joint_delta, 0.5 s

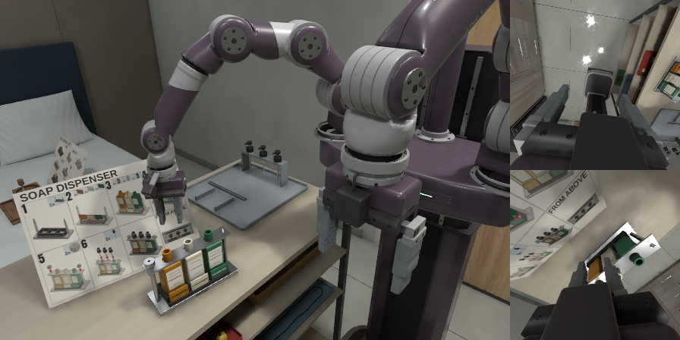R joints 30 41 29 74 0 36 99, 453 -417 181, 0 0 -100, -77 64 0, 33. L joints -9 23 5 97 0 55 9, 467 122 383, 0 0 -100, 0 -100 0, 94. Torso joints 840. Base. Camera 795 290 692, -60 -66 -45, -73 69 -4

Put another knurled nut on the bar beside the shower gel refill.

R502492504509501494498500 L499490502510500496501500 B467499500
